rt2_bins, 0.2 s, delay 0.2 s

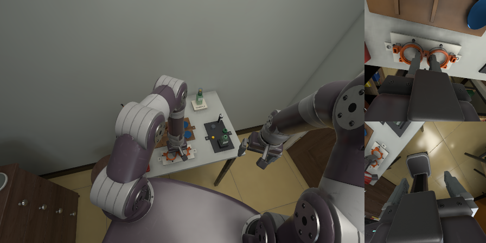R 330 -162 312, 0 0 -100, 0 -100 0, 94. L 371 156 39, 1 0 -100, 51 -86 1, 27. Base. Camera 10 20 931, 53 16 -84, 29 -96 0

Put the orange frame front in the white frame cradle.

0 128 128 128 128 128 128 0 127 128 124 128 128 128 199 128 128 128
